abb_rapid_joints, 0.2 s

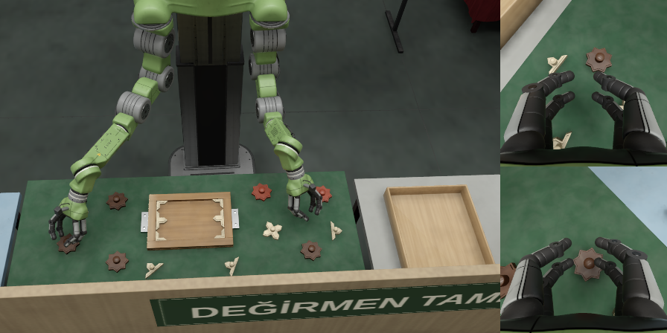R joints 27 6 73 21 156 67 -100, 662 -522 73, 55 -38 -74, -57 -82 0, 34, tips 18 -25 147, 18 25 147, -18 25 147, -18 -25 147. L joints 4 -7 58 70 133 103 -102, 631 303 96, 54 30 -79, 48 -88 -1, 27, tips 18 22 146, 18 -22 146, -18 -22 146, -18 22 146. Torso joints 686. Base. Camera 1506 -63 1674, -56 10 -82, 9 99 5
T_ROB_R: MoveAbsJ [27.3,5.9,72.6,20.9,155.6,67.4,-99.5], vmax, fine, tool0;
T_ROB_R: g_MoveTo 34.1;
T_ROB_R: Set_thumb [18.4,-25.1,146.5];
T_ROB_R: Set_index [18.4,25.1,146.6];
T_ROB_R: Set_middle [-18.4,25.0,146.6];
T_ROB_R: Set_ring [-18.4,-25.0,146.6];
T_ROB_L: MoveAbsJ [4.3,-6.6,58.0,69.7,132.6,103.5,-101.7], vmax, fine, tool0;
T_ROB_L: g_MoveTo 27.5;
T_ROB_L: Set_thumb [18.4,21.7,146.5];
T_ROB_L: Set_index [18.4,-21.7,146.1];
T_ROB_L: Set_middle [-18.4,-21.7,146.1];
T_ROB_L: Set_ring [-18.4,21.7,146.1];
Set_torso [685.7];
Set_base [0.0,0.0,0.0];

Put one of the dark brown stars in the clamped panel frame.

T_ROB_R: MoveAbsJ [28.3,5.4,71.6,21.2,156.8,65.8,-100.1], vmax, fine, tool0;
T_ROB_R: Set_thumb [18.4,-25.2,146.5];
T_ROB_R: Set_index [18.4,25.4,146.7];
T_ROB_R: Set_middle [-18.4,25.3,146.7];
T_ROB_R: Set_ring [-18.4,-25.3,146.7];
T_ROB_L: g_MoveTo 27.7;
T_ROB_L: Set_index [18.4,-22.1,146.2];
T_ROB_L: Set_middle [-18.4,-22.1,146.2];
T_ROB_L: Set_ring [-18.4,22.1,146.2];
